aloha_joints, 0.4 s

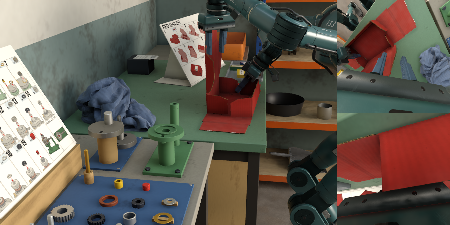R joints 88 25 -102 123 -133 89 -74, 434 -54 26, 59 -3 -81, 6 100 0, 2. L joints 108 43 -82 86 105 -106 -6, 491 222 243, 4 -8 -100, 79 61 -2, 36. Torso joints 284. Base. Camera 309 1572 523, 23 -91 -34, -97 -24 -3
[1.893, 0.751, -1.435, 1.495, 1.827, -1.853, -0.105, 0.33, 1.544, 0.435, -1.779, 2.149, -2.328, 1.557, -1.298, 0.02, 0.284, 0.000, 0.000, 0.000]

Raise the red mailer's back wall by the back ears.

[1.889, 0.723, -1.444, 1.434, 1.827, -1.856, -0.192, 0.33, 1.528, 0.430, -1.798, 2.134, -2.352, 1.542, -1.294, 0.00, 0.283, 0.000, 0.000, 0.000]
